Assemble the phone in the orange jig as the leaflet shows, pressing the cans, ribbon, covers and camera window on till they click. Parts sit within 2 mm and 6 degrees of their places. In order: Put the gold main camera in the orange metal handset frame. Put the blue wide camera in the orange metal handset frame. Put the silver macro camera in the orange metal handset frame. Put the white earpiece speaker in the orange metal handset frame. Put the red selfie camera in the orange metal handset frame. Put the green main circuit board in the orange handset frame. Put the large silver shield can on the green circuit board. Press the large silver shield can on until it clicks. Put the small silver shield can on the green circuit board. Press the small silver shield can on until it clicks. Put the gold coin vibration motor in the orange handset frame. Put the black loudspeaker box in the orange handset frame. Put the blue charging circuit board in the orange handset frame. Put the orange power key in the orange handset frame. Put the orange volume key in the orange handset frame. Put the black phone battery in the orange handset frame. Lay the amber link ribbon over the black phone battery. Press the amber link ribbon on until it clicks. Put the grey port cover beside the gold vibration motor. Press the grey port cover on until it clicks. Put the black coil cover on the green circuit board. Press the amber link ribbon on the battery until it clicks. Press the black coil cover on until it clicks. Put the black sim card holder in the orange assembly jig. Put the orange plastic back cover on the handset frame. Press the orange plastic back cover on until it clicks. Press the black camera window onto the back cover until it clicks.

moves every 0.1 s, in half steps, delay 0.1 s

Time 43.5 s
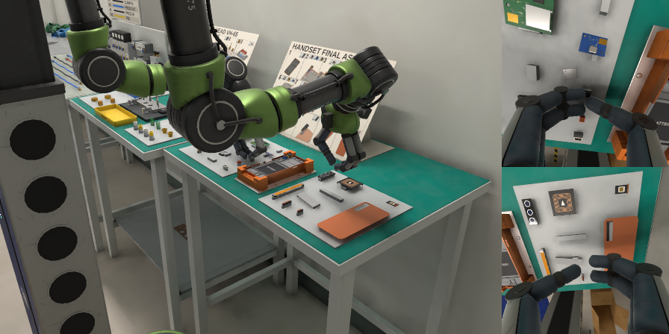C526 R548608473500600500560500420010t500486629i512513631m488513631e483557417 L500629533500600500566500425000t500509631i512491632m488494631e414557504

hold
hold
hold
L507492493
L520482483
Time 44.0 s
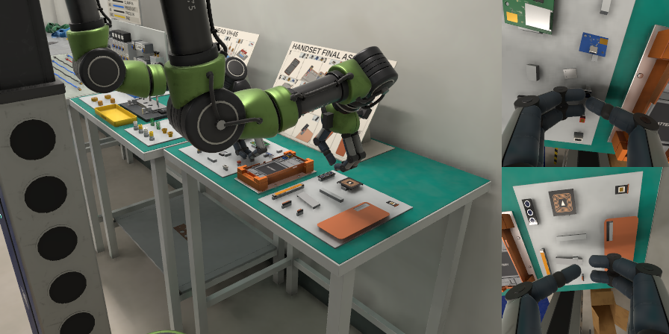C526 R549608473500600500560500420010t500486629i512513631m488513631e483557417 L499629533500600500566500425000t500509629i512491631m488493630e414557504

L544468469
L563458457
L576460448
L579468447
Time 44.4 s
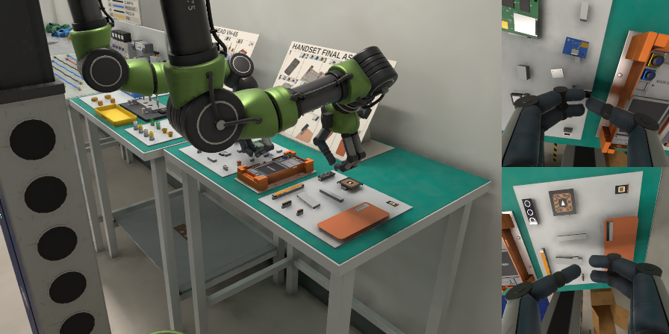C526 R548607473500600500560500420010t500486629i512513631m488513631e483557417 L504626530500600500566500425000t500509629i512491631m488493630e417557505

L564484455
L546496466
L524506482
L508508491
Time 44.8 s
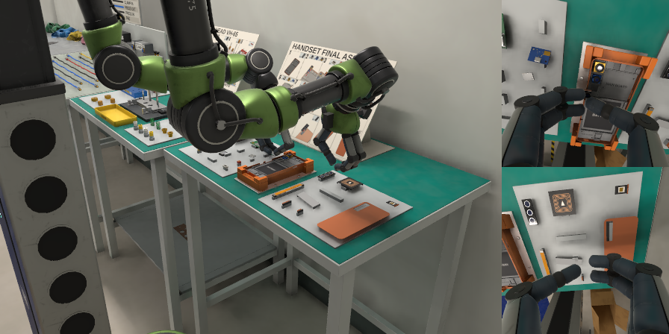C526 R549608473500600500560500420010t500486629i512513631m488513631e483557417 L516621522499600500566501425000t500509629i512491631m488493630e425556506

L501506499
hold
hold
hold
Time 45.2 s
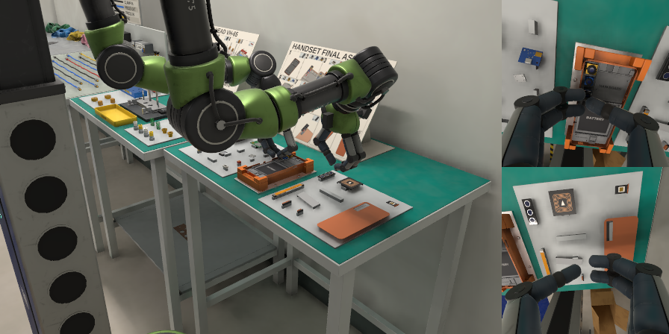C526 R548608473500600500560500420010t500486629i512513631m488513631e483557417 L519623521500600500566500425000t500509629i512491631m488493630e426556507

hold
L499498499
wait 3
L499504499
L499508499
hold
hold
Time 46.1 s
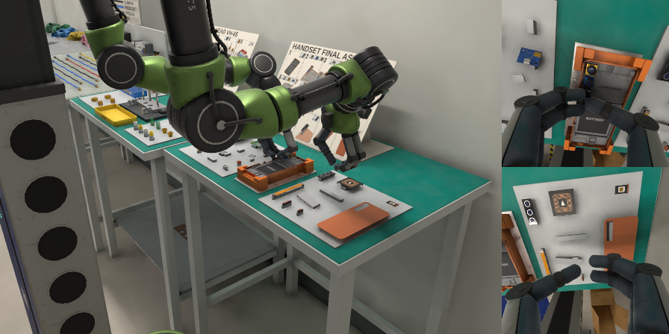C526 R549608473500600500560500420010t500486629i512513631m488513631e483557417 L519623521500600500566500425000t500509629i512491631m488493630e426556507

hold
hold
L499500501
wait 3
L499498499
hold
Lt500499500i500503498
hold
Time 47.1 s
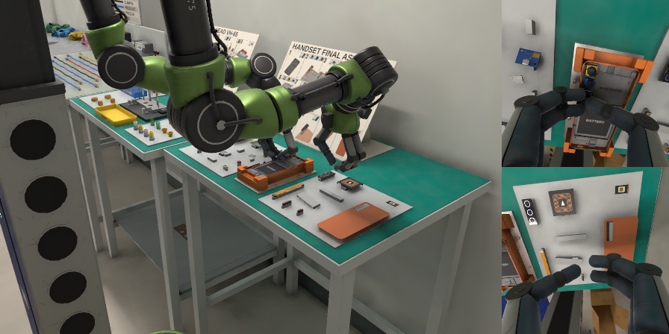C526 R549608473500600500560500420010t500486629i512513631m488513631e483557417 L519624521500600500566500425000t500509629i512491631m488493630e426556507

hold
Li500501499
Lt500500499i500499501
Lt500501500i500498501m500498500
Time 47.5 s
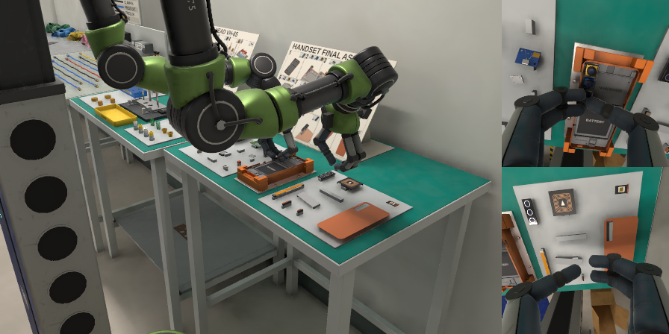C526 R549608473500600500560500420010t500486629i512513631m488513631e483557417 L519624521500600500566500425000t500510630i512492630m488493630e426556507

Lt500503500i500497501m500497500
Lt500503500
Lm500498501
Lm500498501
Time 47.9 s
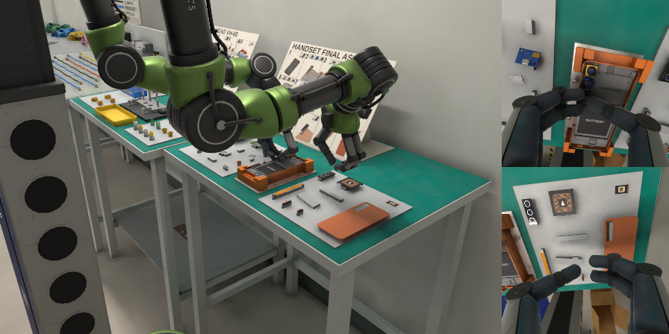C526 R549608473500600500560500420010t500486629i512513631m488513631e483557417 L519624521500600500566500425005t500512630i512489631m488491630e426556507

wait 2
L486492495
L470488489
L445480478
L426478472
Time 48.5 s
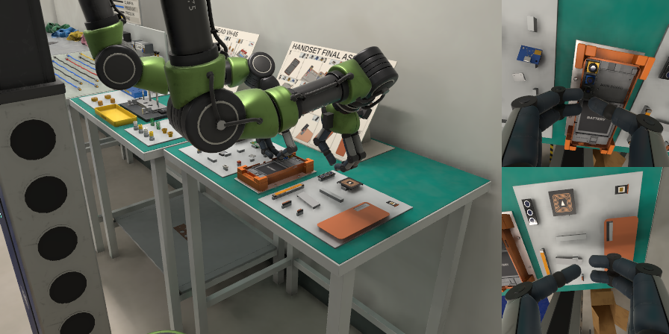C526 R549608473500600500560500420010t500486629i512513631m488513631e483557417 L517623520500600500566500425007t500512629i512489631m488489631e424556506

L428480473
L442486478
L467492486
L484498494
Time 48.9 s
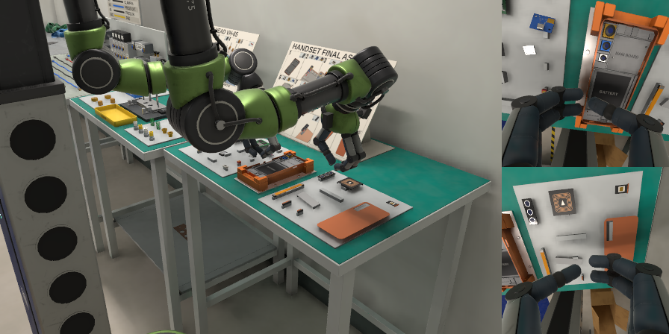C526 R548607472500600500560500420010t500486629i512513631m488513631e483557417 L506620516500600500566500425007t500512629i512489631m488489631e413558502

hold
hold
hold
hold
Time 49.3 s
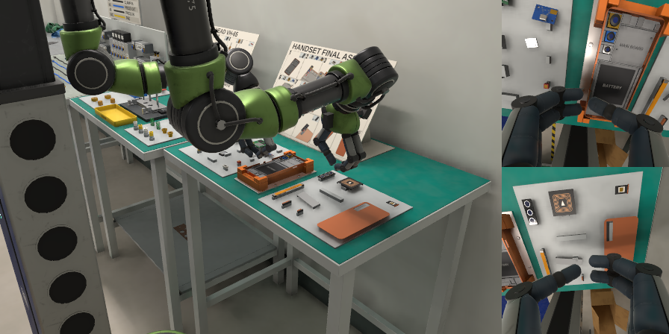C526 R549608473500600500560500420010t500486629i512513631m488513631e483557417 L504620515500600500566500425007t500512629i512489631m488489631e411558502

L486498501
L472500504500502500500
L445504510
L423508517501504499500t500503500i500497499m500497500
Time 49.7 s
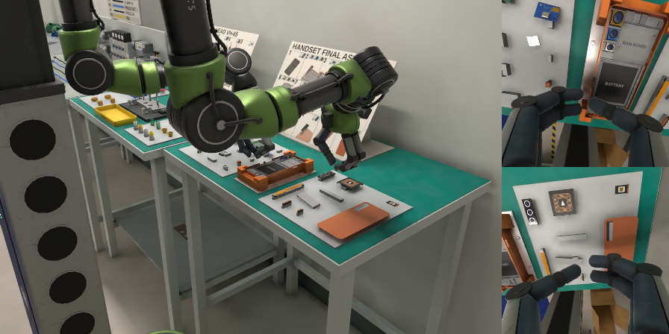C526 R549608473500600500560500420010t500486629i512513631m488513631e483557417 L503620515500600500566500425007t500512629i512489631m488489631e409558501

L408516519
L405522519500504500500
L422528516500504500500i500499500
L444528512
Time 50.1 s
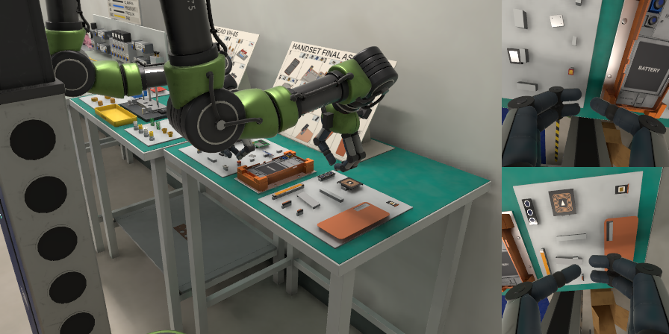C526 R548607473500600500560500420010t500486629i512513631m488513631e483557417 L489622518500600500565500424012t500515630i512486630m488486631e399557497

L468520506
hold
hold
hold
